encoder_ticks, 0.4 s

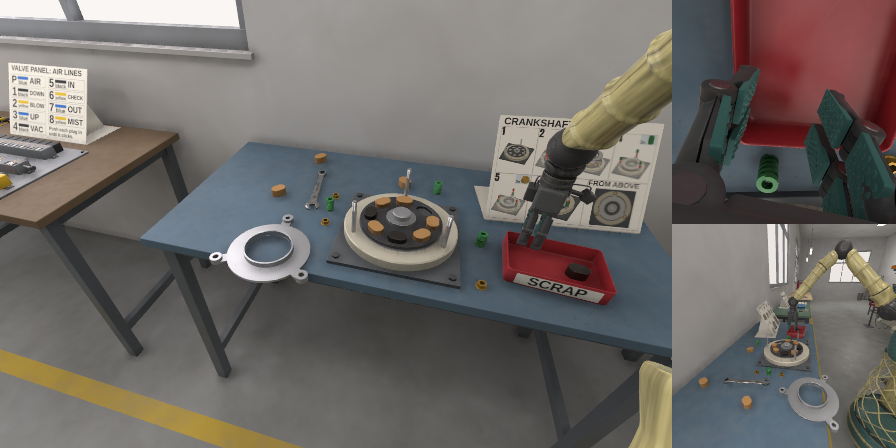R joints 150 30 -28 101 -16 -39 -68, 599 -664 78, -1 -1 -100, -65 76 0, 49. Torso joints 568. Base. Camera 132 -25 609, 75 -22 -62, -28 -96 0
3758,2394,1732,3202,1868,1603,1278,49,568,0,0,2048

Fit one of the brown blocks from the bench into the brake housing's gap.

3677,2337,1808,3139,1938,1578,1393,49,568,0,0,2048
